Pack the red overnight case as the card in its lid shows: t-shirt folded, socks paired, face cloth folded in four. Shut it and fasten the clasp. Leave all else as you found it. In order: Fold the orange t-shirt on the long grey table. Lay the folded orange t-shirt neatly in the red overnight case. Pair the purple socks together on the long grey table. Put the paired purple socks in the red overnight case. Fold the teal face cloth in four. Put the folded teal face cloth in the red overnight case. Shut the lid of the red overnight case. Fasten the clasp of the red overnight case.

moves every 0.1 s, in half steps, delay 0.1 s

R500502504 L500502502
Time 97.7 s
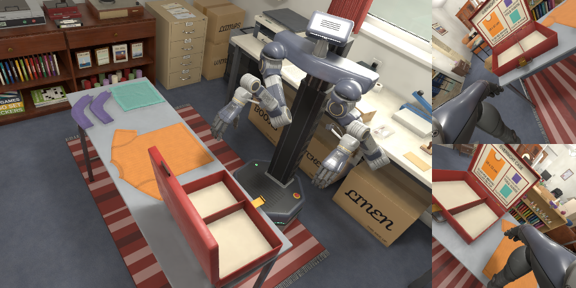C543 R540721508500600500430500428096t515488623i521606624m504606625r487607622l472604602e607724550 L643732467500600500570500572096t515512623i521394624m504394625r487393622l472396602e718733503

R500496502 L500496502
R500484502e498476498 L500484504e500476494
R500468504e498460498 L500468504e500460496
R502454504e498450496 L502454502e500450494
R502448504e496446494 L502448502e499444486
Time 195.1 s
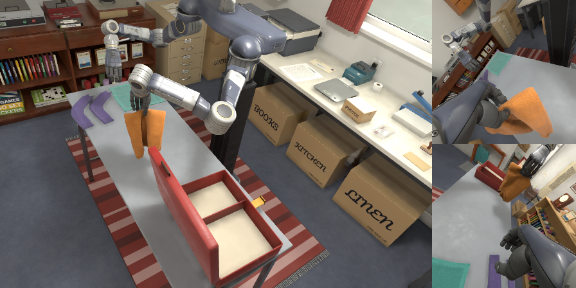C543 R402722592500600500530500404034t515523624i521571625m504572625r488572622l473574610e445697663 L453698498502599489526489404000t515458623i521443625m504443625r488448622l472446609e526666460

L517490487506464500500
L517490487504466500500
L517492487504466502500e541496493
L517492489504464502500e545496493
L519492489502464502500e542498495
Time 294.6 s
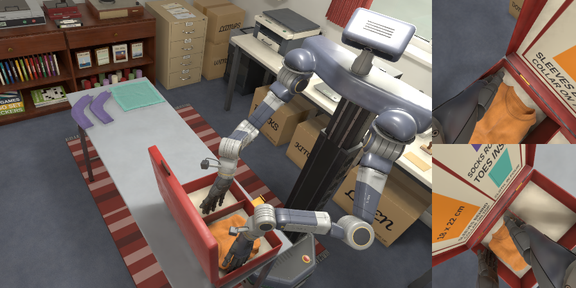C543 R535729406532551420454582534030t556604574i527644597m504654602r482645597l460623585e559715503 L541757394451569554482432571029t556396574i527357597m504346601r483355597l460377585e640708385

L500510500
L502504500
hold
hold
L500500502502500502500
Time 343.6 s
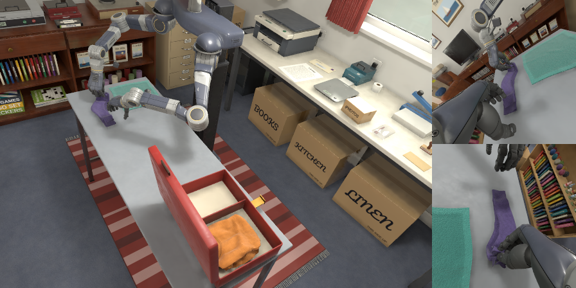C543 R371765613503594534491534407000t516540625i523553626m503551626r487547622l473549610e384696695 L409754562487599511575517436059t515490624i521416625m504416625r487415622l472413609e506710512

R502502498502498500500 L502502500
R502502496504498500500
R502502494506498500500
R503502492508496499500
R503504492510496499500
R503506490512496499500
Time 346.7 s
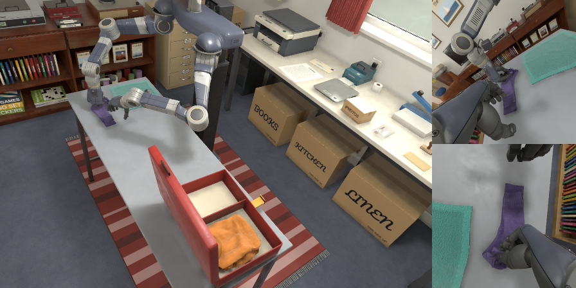C543 R372771603495574567506567426000t516540625i523553626m503551626r487547622l473549610e377693661 L409754562487599511575517436059t515490624i521416625m504416625r487415622l472413609e506710512

R503504490504500500500
hold
R502502500
Re498492498
hold
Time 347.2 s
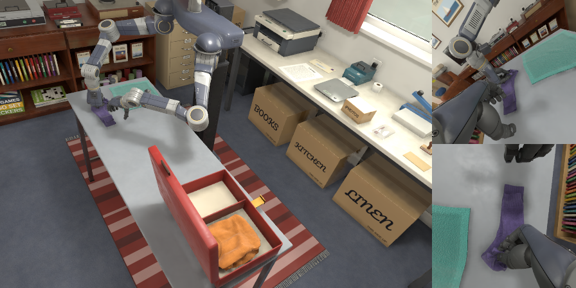C543 R373771602495572569506569428000t516540625i523553626m503551626r487547622l473549610e377693658 L409754562487598511575517436059t515490624i521416625m504416625r487415622l472413609e506710512

hold
R502500500i497488496
R502498500t501513495i498491497m501497498r500502500l499502500
R502496500t500501498i499502499m501505499r500511501l499507500
R500496500t500500499i500501499m500503500r500507500l500506500
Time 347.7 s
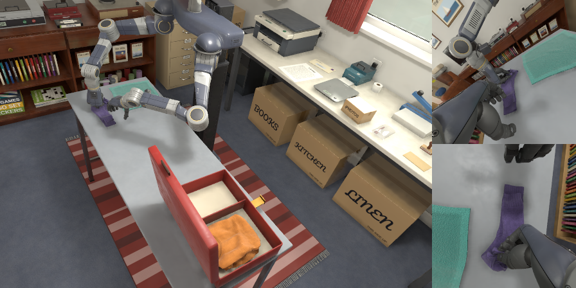C543 R373771601495572569506569428000t515539625i521552626m504551625r487548622l472550609e377693658 L409754562487598511575517436059t515490624i521416625m504416625r487415622l472413609e506710512

R500496498t500491499i499505498m500512500r500515501l501512500
R502496494t500496500i500505499m500505501r500503499l500506500
R503496490t500488500i500513499m500511500r500510499l500512500
R503496486t500497500i500506500m500503500r500502499l500505500
R503492482t500492500i500508501m500507500r500509500l501508500
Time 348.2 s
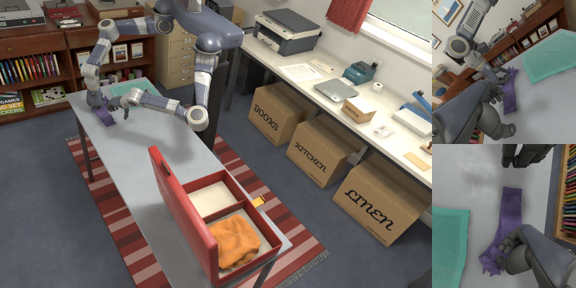C543 R373769599495572569506569428017t515531624i521563625m504563625r487562621l472564610e377692656 L409754562487598511575517436059t515490624i521416625m504416625r487415622l472413609e506710512

R504488478t500497500i500503501m500503500r500504500l500504500
R504482476494500502500t500494500i500506500m500506500r500507500l500506500
R503478480488500501500t500497500i500503500m500503500r500503500l500503500
R503474486482498499500t500495500i500505500m500505500r500505500l500505500
R503470492474496498500i500503500r500503500e493486542
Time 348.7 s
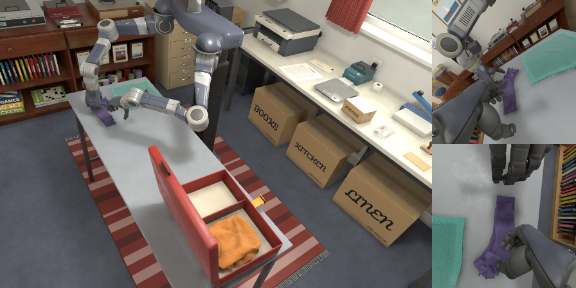C543 R374764593495576565506565424030t515524624i521570625m504570625r487570621l473572610e377691656 L409754562487598511575517436059t515490624i521416625m504416625r487415622l472413609e506710512

R502472502470494498500t500495500i500505500m500505500r500505500l500505500
R501478508472496496500i500503500
R502488506482498497500
hold
R502502500
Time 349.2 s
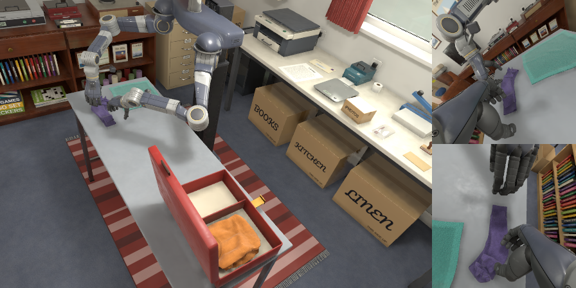C543 R374759593495588547510547412040t515519624i521574625m504575626r487576621l473577610e376691668 L409754562487599511575517436059t515490624i521416625m504416625r487415622l472413609e506710512

hold
hold
R500498506496500500500
R499496512492500499500
R499496514488500499500
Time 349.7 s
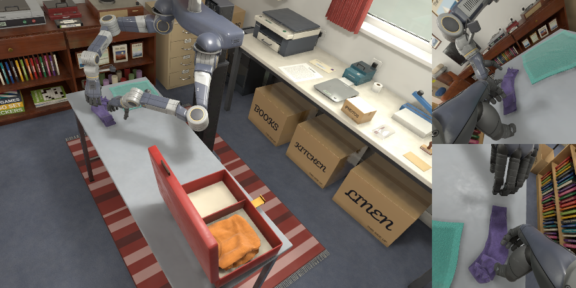C543 R373759593495589545510545411041t515519624i521574625m504575626r487576621l473577610e377691670 L409754562487598511575517436059t515490624i521416625m504416625r487415622l472413609e506710512

R501498516486500499500
R499498518486500499500
R497496520484498499500
R498496522480498499500
R498496524478500496500e520514558
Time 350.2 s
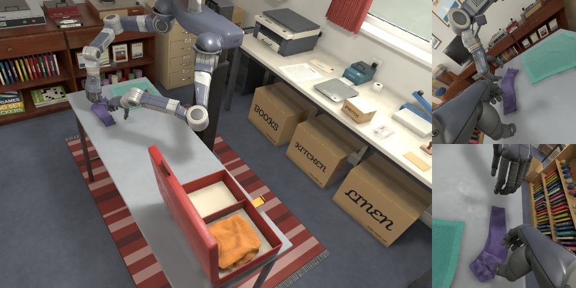C543 R373758597496595532511532406041t515519624i521574625m504575626r487576621l473577610e380695683 L409754562487598511575517436059t515490624i521416625m504416625r487415622l472413609e506710512

R496498528476500496500e525518562
R496500530472498496500
R498500532470498496500
R497500534468500496500
R495504536466500495500
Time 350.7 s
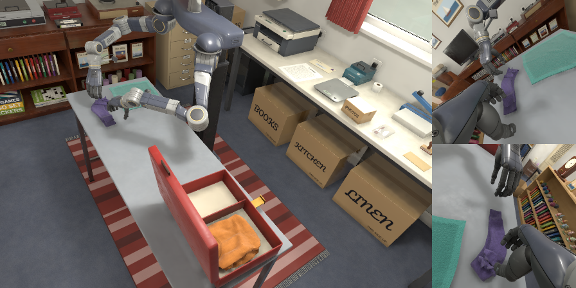C543 R372757604500600507513507401041t515519624i521574625m504575626r487576621l473577610e391705702 L409754562487598511575517436059t515490624i521416625m504416625r487415622l472413609e506711512

R495506538464498495500
R495512538464498495500
R495516538466498495500e568550525
R495520534466498495500e563546513
R496522528466498495500e556546502
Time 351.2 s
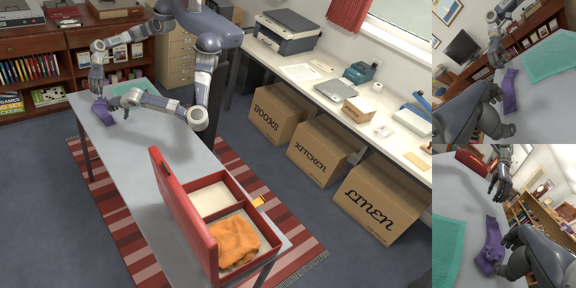C543 R370759613504596473513473405041t515519624i521574625m504575626r487576621l473577610e411720711 L409754562487599511575517436059t515490624i521416625m504416625r487415622l472413609e506710512

R499522518470500498500
R499522512472500498500
R501524508474498496500
R502524504478498496500
R502524502482500497500
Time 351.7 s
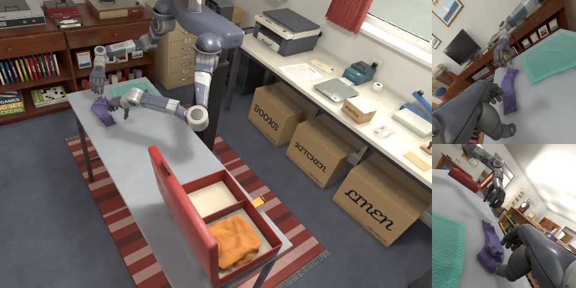C543 R369765616508585448512447416041t515519624i521574625m504575626r487576621l473577610e422731706 L409754562487599511575517436059t515490624i521416625m504416625r487415622l472413609e506711512

R502522500484500497500
R500520500488500499500
R502518498492500499500
R502516498
R502516496
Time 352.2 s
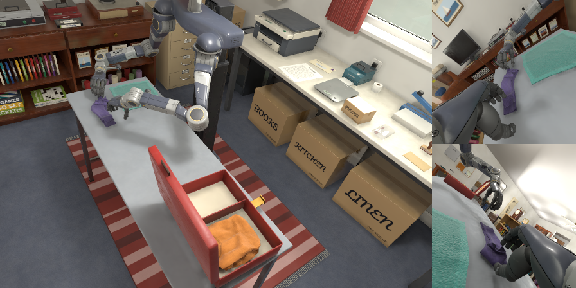C543 R369770615509578438511437423041t515519624i521574625m504575626r487576621l473577610e424735702 L409754562487599511575517436059t515490624i521416625m504416625r487415622l472413609e506711512

R502510498
hold
hold
R504504498t501503500i500498500m500499500r500493500l500494500
R506504498t501508499i500496499m500498499
R506504496t501511498i500494499m500496499
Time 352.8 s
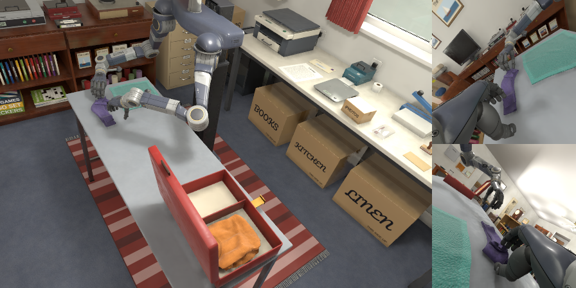C543 R370771615509578438511437423038t515522624i521574625m504575625r487572622l473574610e425735702 L409754562487599511575517436059t515490624i521416625m504416625r487415622l472413609e506711512

R504504496t501511498i500494499m500496499r500497500l500497500e498496504
R506504496
R506504498i500497500m500497500r500498500l500497500
R506504498t500503500i500497500m500497500r500497500
R504504498t500503500i500497500m500497500l500497500
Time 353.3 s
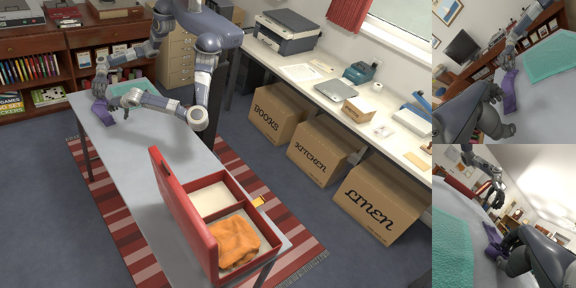C543 R371772614509578438511437423020t516533622i521567624m504570624r487567621l472569610e425735702 L409754562487599511575517436059t515490624i521416625m504416625r487415622l472413609e506711512

R502504496t500503500i500497500m500497500r500497500
R502504496t500503500i500497500m500497500r500497500l500497500
R502504496t500503500i500497500m500497500r500497500l500497500
R502504496t500503499i500497499r500497500l500497500
Rt500503499i500497499m500497500r500497500l500497500
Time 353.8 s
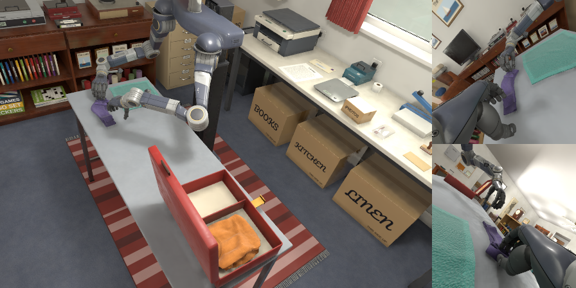C543 R372773613509578438511437423011t516538622i521562624m504565624r487563621l472565610e425736701 L409754562487599511575517436059t515490624i521416625m504416625r487415622l472413609e506711512

R502504498t500503499l500497500
R502504496
R502504496502500500500i500499500m500499500r500499500
R500504496i500499500m500499500r500499500
Rt500501500l500499500
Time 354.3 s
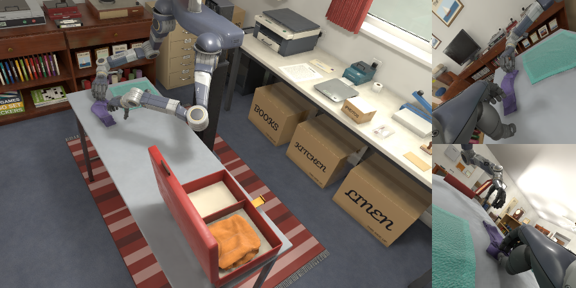C543 R372774612509578439511438422006t516541621i521559624m504562624r487560621l472561610e425736701 L409754562487599511575517436059t515490624i521416625m504416625r487415622l472413609e506711512

R502504498t500502500i500498500m500498500r500499500
R502504496r500499500
Rl500499500
Rt500502500i500498500m500498500r500498500l500498500
hold
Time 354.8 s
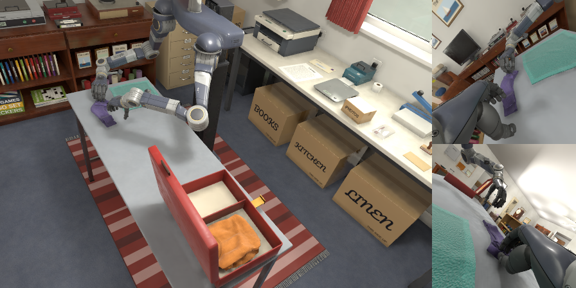C543 R372774611509579439511438422002t516542622i521558624m504560625r487557621l472559610e425736700 L409754562487599511575517436059t515490624i521416625m504416625r487415622l472413609e506711512

Rt500503500i500497500r500498500
Rt500503499m500498499r500498500l501499500
Rt500504499i499496499l501498500
Rm500498500r500498500
Rm500498500
R502502500502500502500t500504499i500496499
R502500498504500502500l500499500
R502496498506498500500t500505499
R502494498508498501500t500505498m500498499r500499500
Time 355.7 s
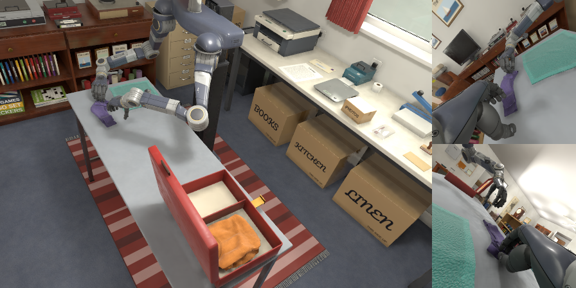C543 R372774611509580440512440421001t516542623i521557625m504558625r487554621l473556610e424735701 L409754562487599511575517436059t515490624i521416625m504416625r487415622l472413609e506711512

R502494496508498501500i500495498
R502494496510498503500t500505498l500499500
R502492494512498503500r500499500
R502492494514498503500i500495499
R501490492516498503500e471474514
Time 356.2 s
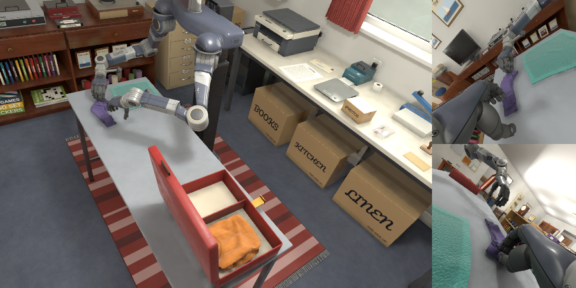C543 R372772610509585449514448416000t516542622i521557625m504557624r487553622l473555610e420732703 L409754562487599511575517436059t515490624i521416625m504416625r487415622l472413609e506711512

R503488490518496503500e465468513
R503488490520496503500e461468511
R503490488522496504500t500506498e457466507
R501488486522496506500e452462502
R501488484524494506500
